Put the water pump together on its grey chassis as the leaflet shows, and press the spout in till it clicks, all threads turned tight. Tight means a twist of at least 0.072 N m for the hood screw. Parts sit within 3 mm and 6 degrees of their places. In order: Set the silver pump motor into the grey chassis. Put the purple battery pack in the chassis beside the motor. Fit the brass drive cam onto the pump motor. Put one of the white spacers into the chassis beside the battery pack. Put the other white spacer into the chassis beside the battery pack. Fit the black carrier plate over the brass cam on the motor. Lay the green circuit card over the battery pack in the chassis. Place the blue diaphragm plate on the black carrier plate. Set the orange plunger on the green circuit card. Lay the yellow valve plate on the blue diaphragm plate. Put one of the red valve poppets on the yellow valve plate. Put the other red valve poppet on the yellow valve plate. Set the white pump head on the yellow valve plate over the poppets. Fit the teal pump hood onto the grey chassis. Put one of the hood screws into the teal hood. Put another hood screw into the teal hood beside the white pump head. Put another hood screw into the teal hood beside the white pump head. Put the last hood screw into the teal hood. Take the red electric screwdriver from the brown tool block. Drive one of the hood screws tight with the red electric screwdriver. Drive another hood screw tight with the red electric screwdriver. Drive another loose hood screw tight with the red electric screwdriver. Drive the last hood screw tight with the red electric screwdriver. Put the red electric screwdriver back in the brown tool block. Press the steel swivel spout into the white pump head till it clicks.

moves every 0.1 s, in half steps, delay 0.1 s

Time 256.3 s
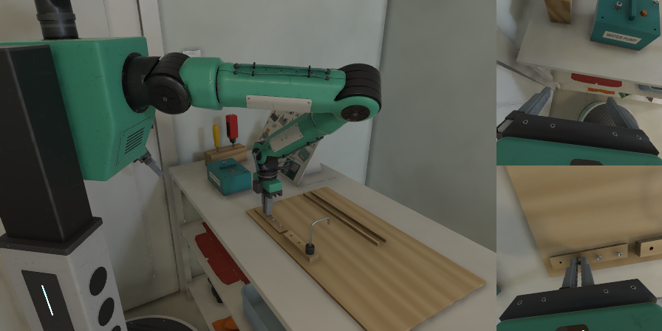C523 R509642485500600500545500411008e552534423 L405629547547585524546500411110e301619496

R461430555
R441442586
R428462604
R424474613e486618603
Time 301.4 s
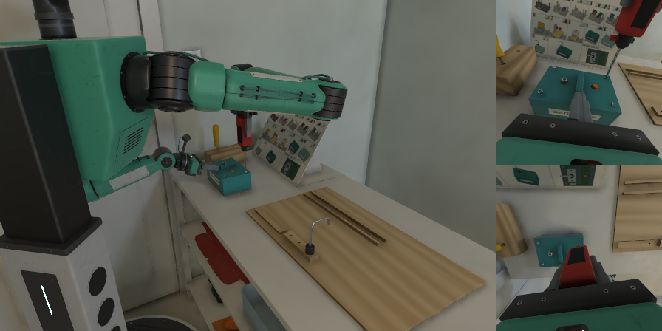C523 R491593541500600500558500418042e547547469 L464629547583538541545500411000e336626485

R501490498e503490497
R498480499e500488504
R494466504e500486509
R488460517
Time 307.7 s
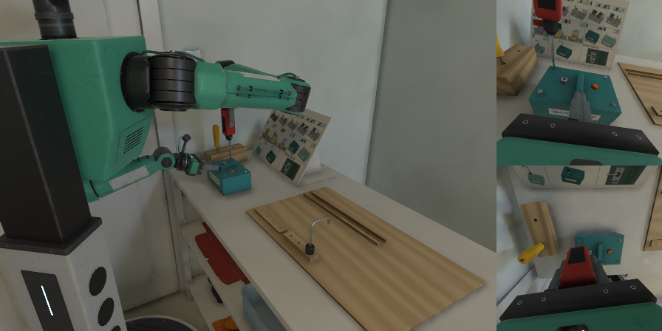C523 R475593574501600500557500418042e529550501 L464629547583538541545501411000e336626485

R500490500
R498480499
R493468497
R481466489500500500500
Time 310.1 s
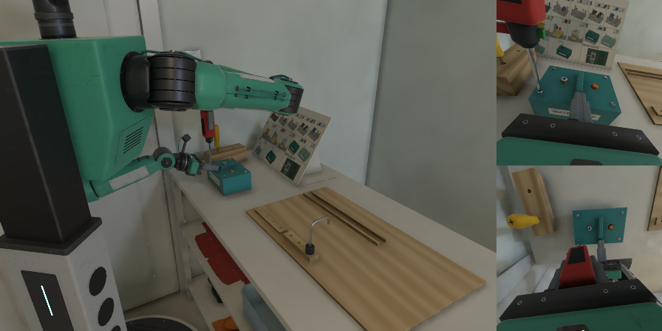C523 R455592565500600500555500416042e524552506 L464629547583538541545501411000e336626484

hold
hold
hold
hold
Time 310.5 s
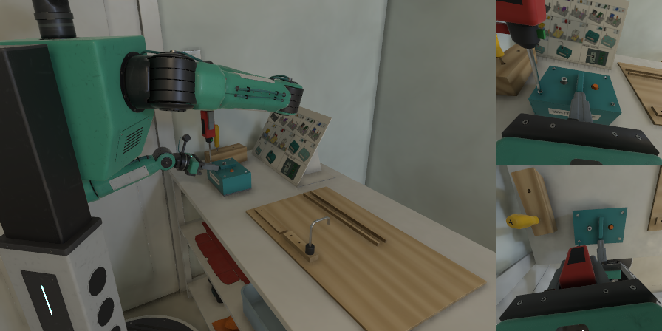C523 R455592565500600500555500416042e524553506 L464629547583538541545501411000e336626485

hold
hold
hold
hold
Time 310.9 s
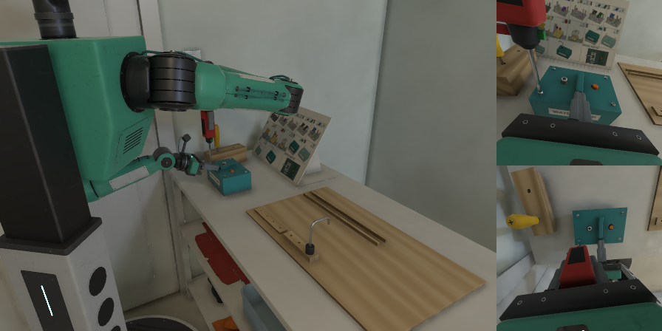C523 R455593565500600500555500416042e524553506 L464629547583538541545501411000e336626485

R500524500
hold
hold
R501524498
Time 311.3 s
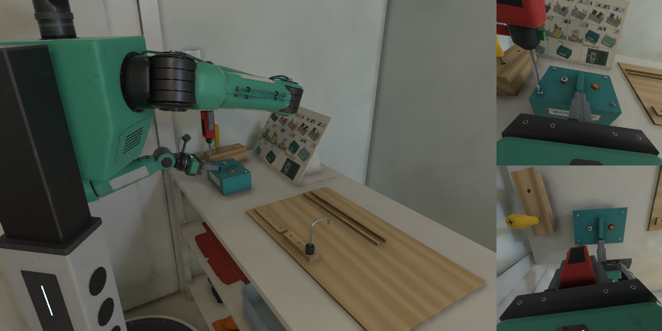C523 R455593565500600500555500416042e524553506 L464629547583538541545501411000e336626485

hold
hold
hold
hold
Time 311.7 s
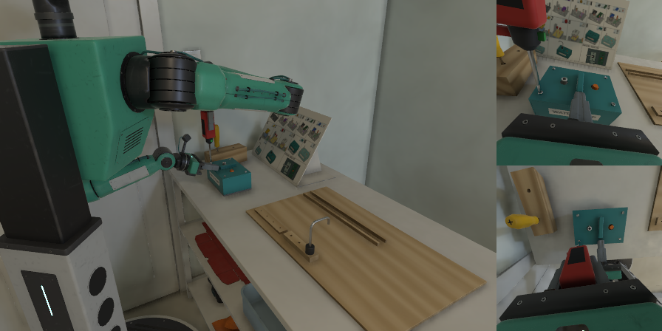C523 R455593565500600500555500416042e524553505 L464629547583538541545501411000e336626485

hold
R500522500
hold
hold
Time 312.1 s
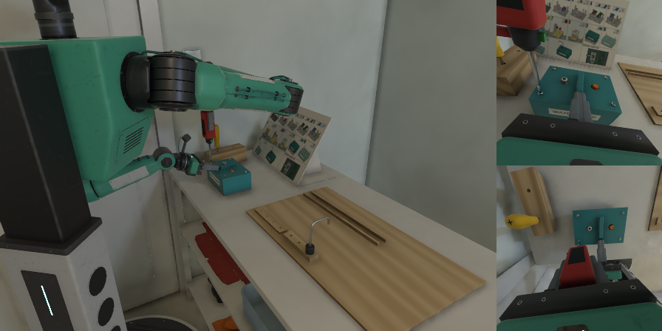C523 R455593565500600500555500416042e524553505 L464629547583538541545501411000e336626485

hold
hold
R501520498
hold
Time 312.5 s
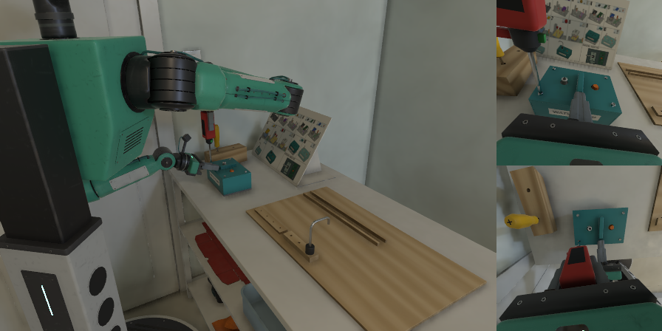C523 R455593565500600500555500417042e524553505 L464629547583538541545501411000e336626485

hold
R500520500
hold
hold
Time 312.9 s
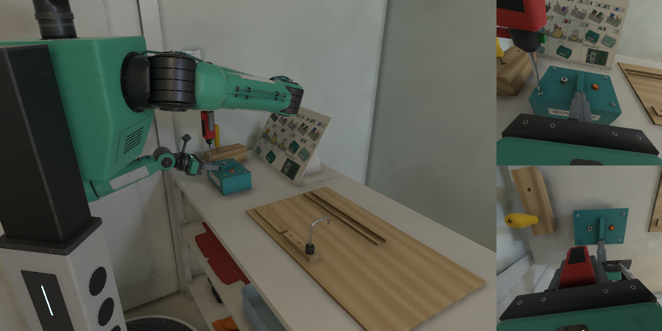C523 R455593565500600500556500417042e525553505 L464629547583538541545501411000e336626485

hold
hold
R500522500
hold
hold
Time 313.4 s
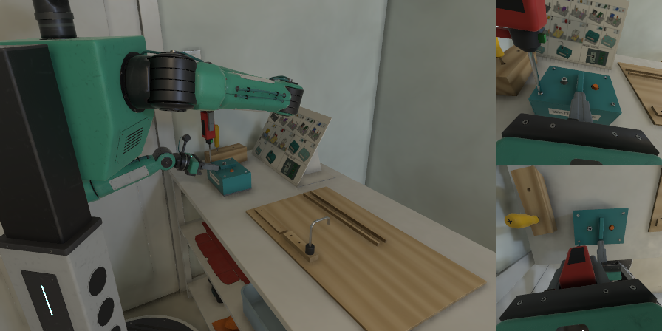C523 R455594565500600500556500417042e524553505 L464629547583538541545501411000e336626485

hold
R500522500500498500500
R500520500500492500500
R500512500
R501502498
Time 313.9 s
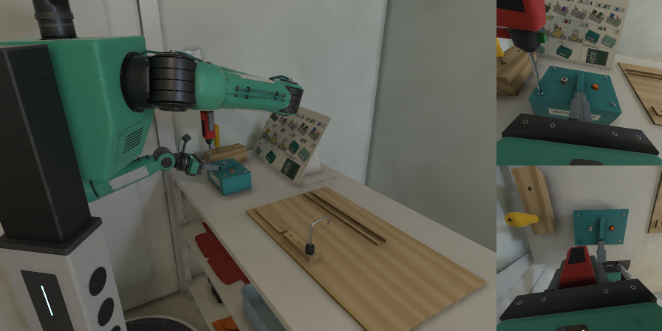C523 R455594565500600500558500418042e524553505 L464629547583538541545501411000e336626485

R501492498 L498514499
R500480500 L497508497
R503466508 L497502497
R506462520 L497492497
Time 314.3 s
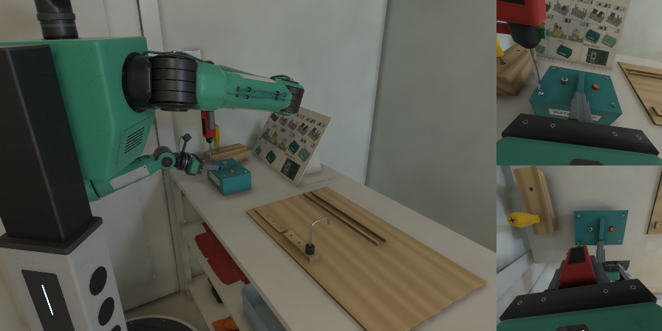C523 R455592565500600500558500419042e525552505 L464629548582539541545500411000e336626484

R522474560 L495474498
R539490600500502500500 L485456495499500502500
R549500624500504500500 L446464489493500510500
R551500629503504499500 L404482484489500521500
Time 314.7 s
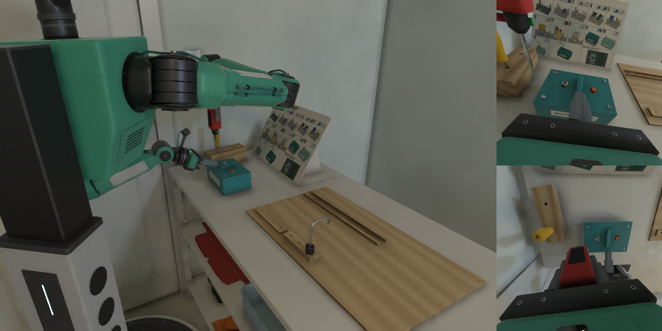C523 R462588580499600499557499418042e522549510 L462624547581542541545500411000e336626485

R550498626503504497500 L379498482485500530500
R549498624503504497500 L375506482483500534540
R545502607 L382512490484500532540
R537508586503502499500 L397512496485500529540
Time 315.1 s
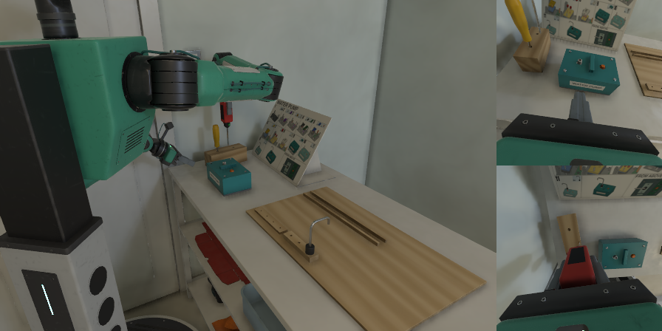C523 R472588607500600499555499417042e510544520 L438623544570562535545500411009e322625488

R521516551 L424510500491500520540
R507520518 L452506501495498511520
R500514500 L477504499
L493502497499500502500
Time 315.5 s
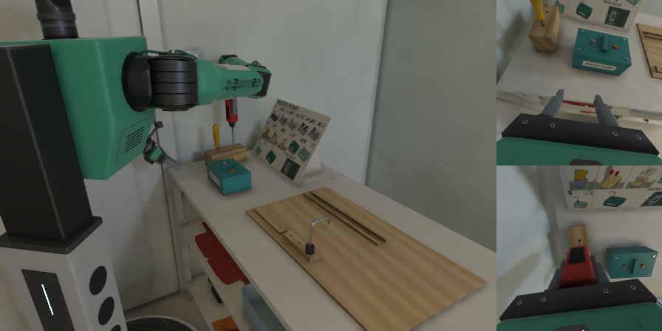C523 R476592616500600500555500416042e501542526 L424625544562572532546500411060e312623491

hold
hold
hold
hold
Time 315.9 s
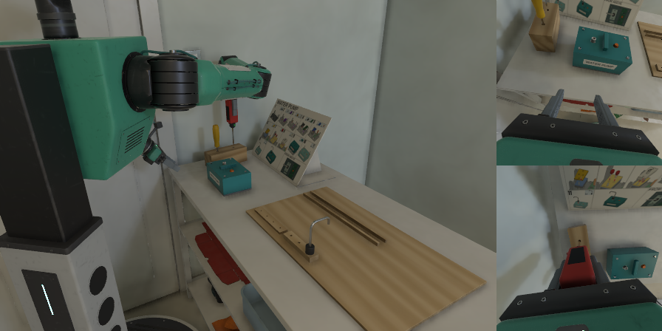C523 R476593616500600500555500416042e501543526 L424626544562572531545500411060e312623491

R500496496
hold
hold
R497496497
hold
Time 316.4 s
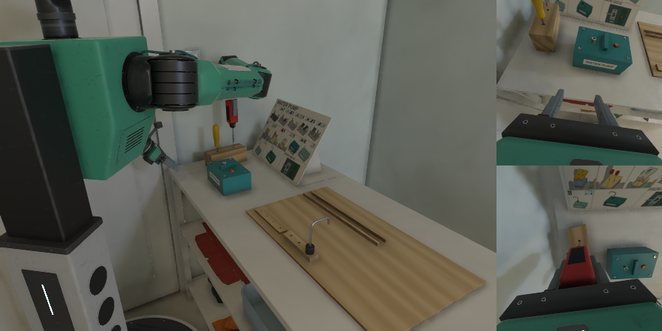C523 R476593616500600500555500416042e501543526 L424626544562572531545500411060e312623491

hold
R499506497
R497518497
R497532497
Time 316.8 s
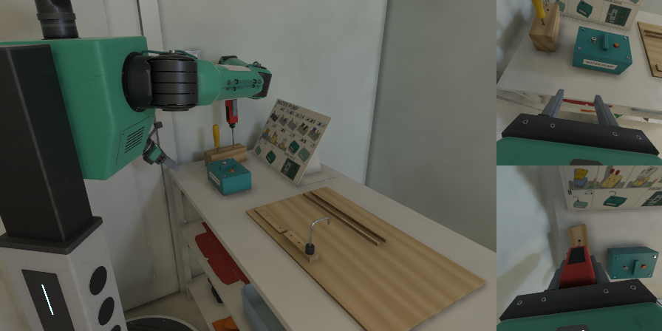C523 R476593616500600500555500416042e501543526 L424626544562572531545500411060e312623491

R499540497
R500544496
R499542497
R499538497
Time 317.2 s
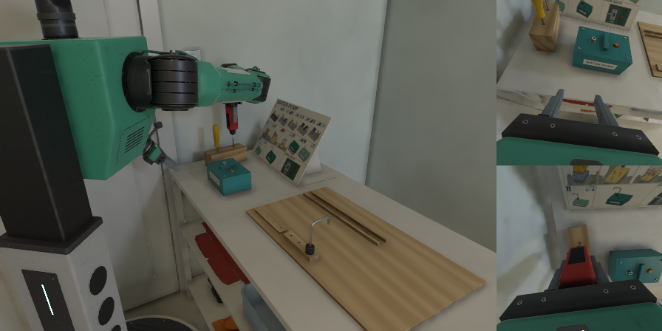C523 R476602616500600500555500416042e500547525 L424626544562572531545500411060e312623491

R497536497
R500526496
R499514497
R499504497
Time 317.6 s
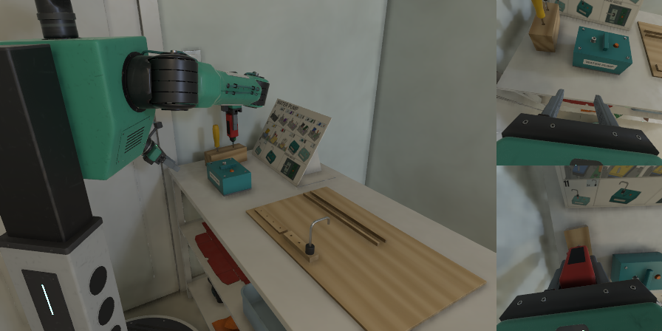C523 R476610616500600500555500416042e499551525 L424626544562572531545500411060e312623491

hold
hold
hold
R499498497500500500514
hold
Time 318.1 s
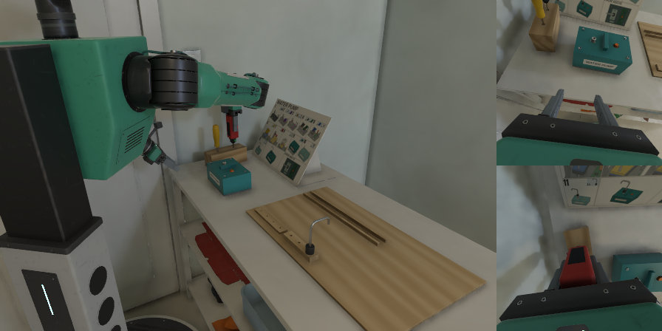C523 R476611616500600500555500416042e499551525 L424626544562572531545500411060e312623491

hold
hold
R499488497
R499468497 L498498499
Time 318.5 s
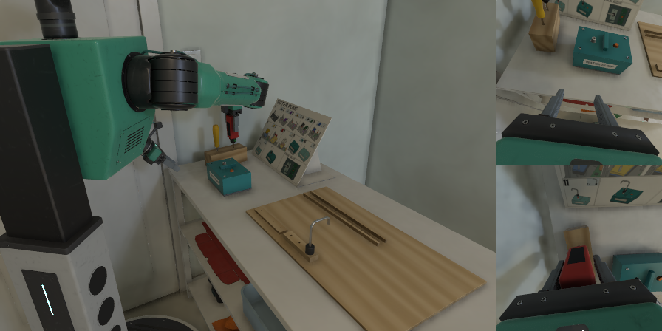C523 R476611616500600500555500416056e499551525 L424626544562572531545500411060e312623491

R499436497
R500402496
R508392473
R518406434
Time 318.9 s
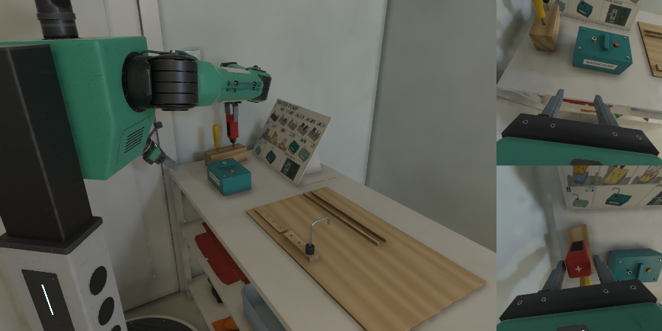C523 R476596615500600500555500416056e501546525 L424626544562572531545500411060e311623491

R531446398
R541482376499502502500e602520416
R543512366
R543520366497504501500
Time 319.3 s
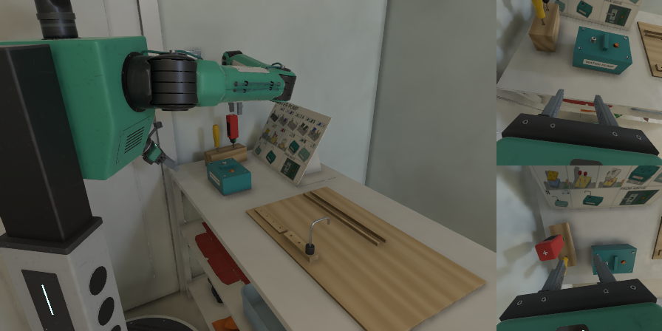C523 R483587594500600501554501416056e519543513 L424626544562572531545500411060e311623491

R540522367
R539522366
R539522364497502501465
R542522363497504501500
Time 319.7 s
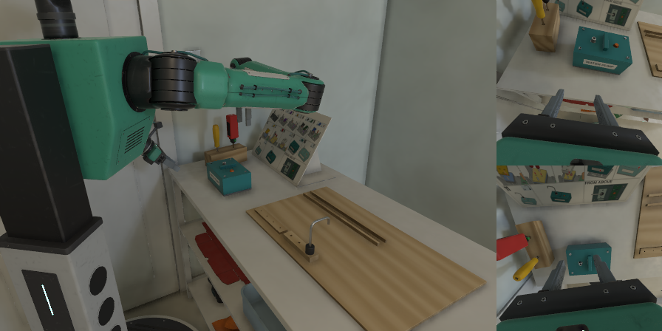C523 R492592567500600501553500415056e537547491 L424626544562572531545500411060e311623491

R541522365
R539522366499504502500
R539520366
R541520365498504499500
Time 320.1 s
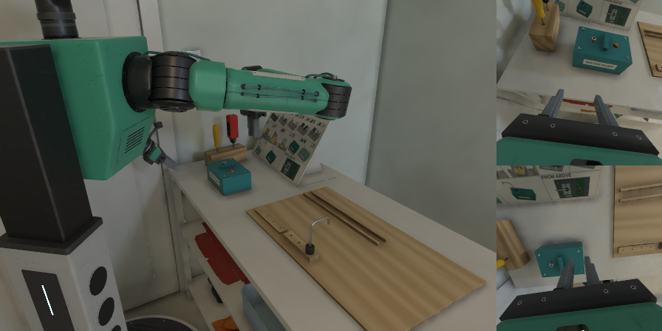C523 R501596540500600501550501414021e549545465 L424626544562572531545500411060e311623491

R541520365498504499500
R540520367
R539520366499504502500
R539520366
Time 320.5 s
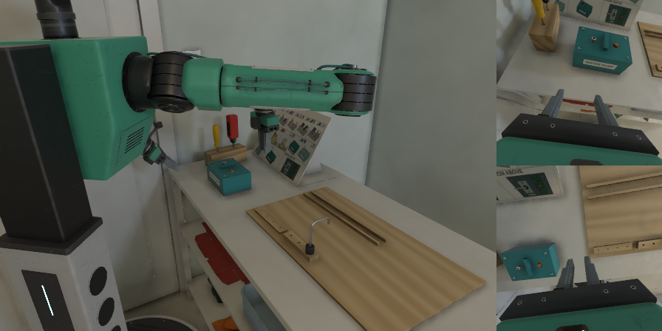C523 R510601513500600501549500413021e553536435 L424626544562572531545500411060e311623491

R541520365498504499500
R540518367498504499500e460416376
R540518369e449418382
R539518371500502500500e441414391
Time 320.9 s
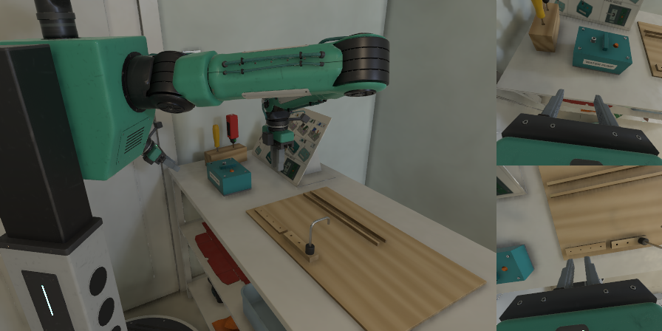C523 R519605486500600500546500411021e548518407 L424626544562572531545500411060e311623491

R540518369500504500500e432416405
R540518367e428422416
R540518369500502500500e427432427
R539518371e432438442
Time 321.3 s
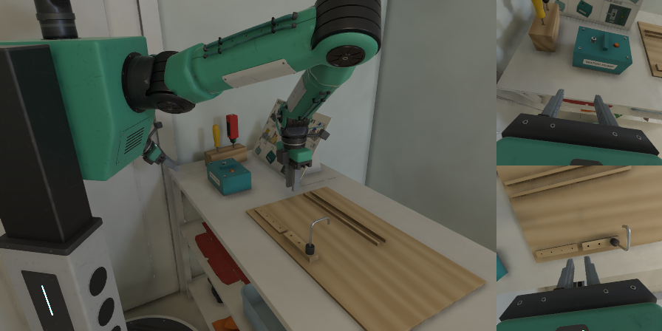C523 R527610459500600500545500411021e534501386 L424626544562572531545500411060e311623491

R535516384500502500500e441452459
R529516404e454466469
R519516432e475484483
R510520463e497500497
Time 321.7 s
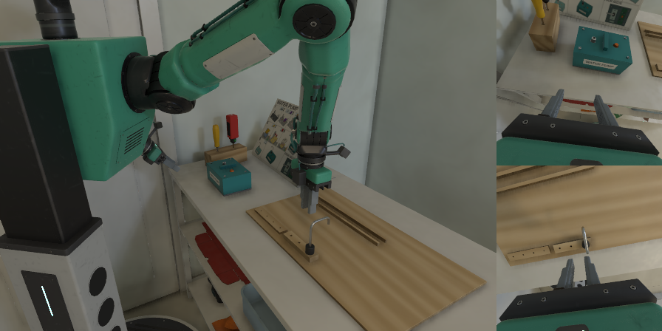C523 R535614436500600501544501410021e522490376 L424626544562572531545500411060e311623491

R504518486
R499510497
hold
hold
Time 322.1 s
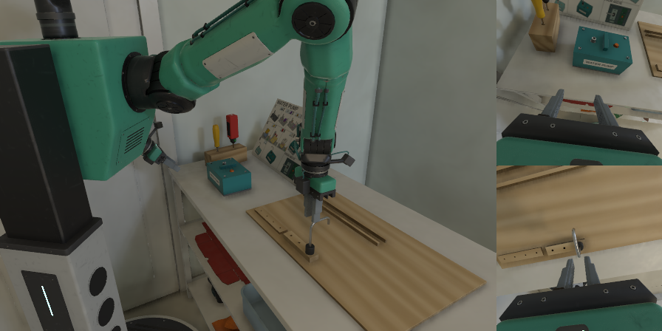C523 R536617434500600500544501410021e522491376 L424626544562572531545500411060e311623491

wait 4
R498498499
hold
hold
R498518499
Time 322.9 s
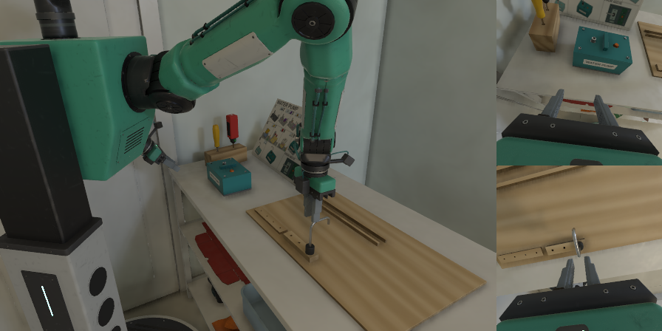C523 R536617434500600500544500410021e522491376 L424626544562572531545500411060e311623491

R498540499500498500500
R498560499500496500500
R499568497500496500500e540548524
R497568497498496499500e540548524
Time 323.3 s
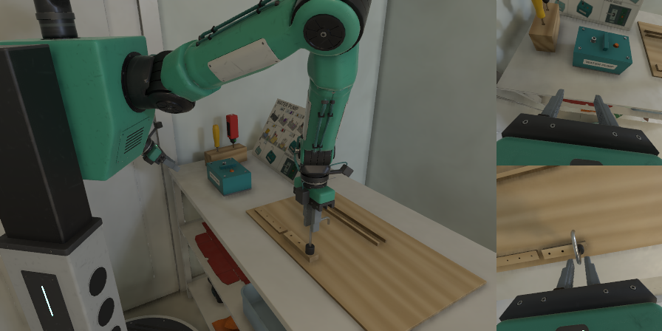C523 R536627434499600500546500411021e527495379 L424626544562572531545500411060e311623491

R497560497e533548523
R498544499501498498500
R498530499
R499512497
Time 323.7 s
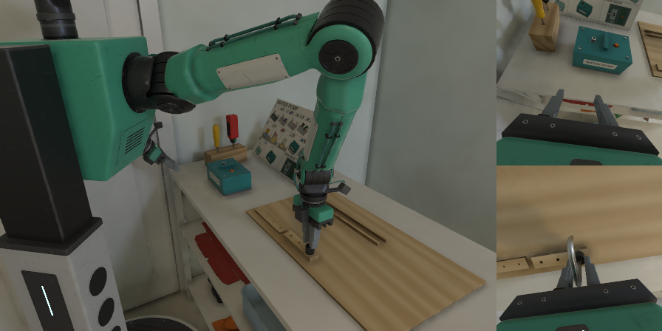C523 R536638434500600500547500412021e534504384 L424626544562572531545500411060e311623491

hold
R496504498500500500479
hold
hold
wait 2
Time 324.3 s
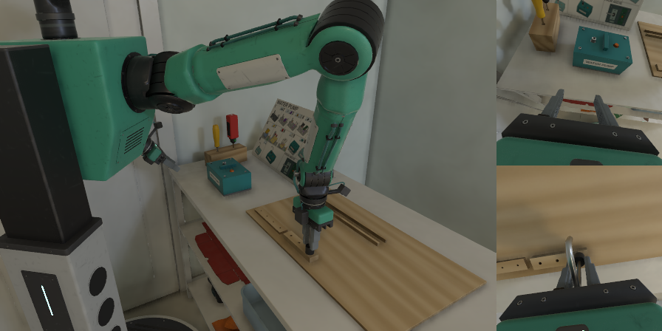C523 R536639434500600501547500412021e534505384 L424626544562572531545500411060e312623491

hold
hold
R498504499
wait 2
R497482501
